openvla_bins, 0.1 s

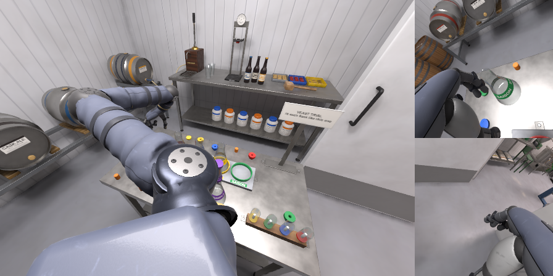R 470 213 134, 0 75 66, 96 -17 20, 96, tips 15 -12 123, 21 106 124, 4 106 125, -13 107 122, -28 104 102. L -270 -60 755, 0 75 66, 100 -2 2, 59, tips 15 -10 124, 24 -84 125, 6 -84 125, -10 -41 66, -21 -39 59. Head 75 41. Camera 693, 0 -75 -66

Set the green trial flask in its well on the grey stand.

128 128 128 128 128 128 255 128 128 128 128 128 128 128 128 128 128 128 128 128 128 128 112 130 130 128 118 118 158 128 128 128 128 128 128 128 128 128 128 128 128 128 128 128 128 128
